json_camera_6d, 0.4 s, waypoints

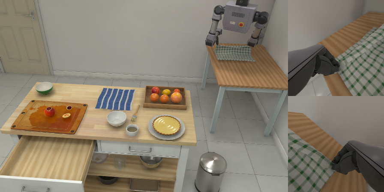R 1369 -654 3233, -8 76 64, -9 -64 76, 0, tips 14 39 125, 21 51 126, 5 50 124, -12 43 56, -28 40 51. L 945 -665 3235, 21 92 33, -32 38 -87, 0, tips 12 -47 123, 21 -50 125, 5 -60 123, -12 -43 56, -28 -40 50. Base. Camera 1452, 2 -81 -58
{"right": {"position": [1.369, -0.654, 3.233], "rotation": [-0.992, -0.005, -0.125, -0.092, -0.644, 0.759], "gripper": 0.000, "thumb": [0.014, 0.039, 0.125], "index": [0.021, 0.051, 0.126], "middle": [0.005, 0.050, 0.124], "ring": [-0.012, 0.043, 0.056], "little": [-0.028, 0.040, 0.051]}, "left": {"position": [0.945, -0.665, 3.235], "rotation": [0.926, -0.077, -0.371, -0.316, 0.381, -0.869], "gripper": 0.000, "thumb": [0.012, -0.047, 0.123], "index": [0.021, -0.050, 0.125], "middle": [0.005, -0.060, 0.123], "ring": [-0.012, -0.043, 0.056], "little": [-0.028, -0.040, 0.050]}, "base": [0.000, 0.000, 0.000]}

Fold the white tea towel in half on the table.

{"right": {"position": [1.368, -0.677, 3.143], "rotation": [-0.990, -0.014, -0.138, -0.098, -0.636, 0.766], "gripper": 0.000, "thumb": [0.018, 0.062, 0.116], "index": [0.020, 0.038, 0.121], "middle": [0.005, 0.044, 0.121], "ring": [-0.012, 0.043, 0.056], "little": [-0.027, 0.040, 0.051]}, "left": {"position": [0.945, -0.689, 3.144], "rotation": [0.891, -0.219, -0.397, -0.372, 0.146, -0.917], "gripper": 0.000, "thumb": [0.017, -0.066, 0.114], "index": [0.020, -0.037, 0.120], "middle": [0.005, -0.057, 0.121], "ring": [-0.012, -0.043, 0.056], "little": [-0.027, -0.039, 0.052]}, "base": [0.001, 0.000, 0.000]}
